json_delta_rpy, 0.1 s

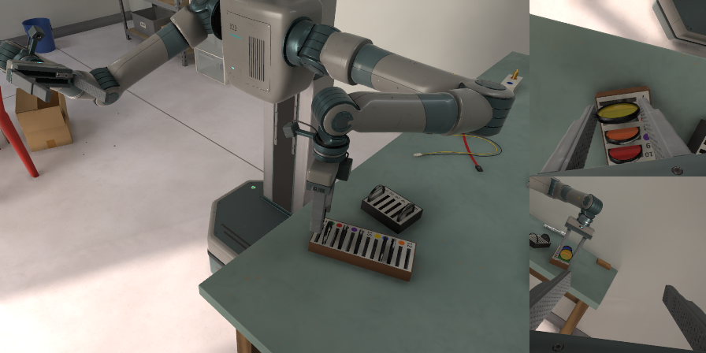R 656 11 281, -13 99 -7, 91 14 40, 128. L 401 511 80, 0 -1 -100, -93 -37 0, 59. Camera 949 868 691, -57 -55 -62, -70 72 1

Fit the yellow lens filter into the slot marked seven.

{"left": {"position": {"x": -0.1, "y": 0.4, "z": -2.2}, "grip": 0.38}}
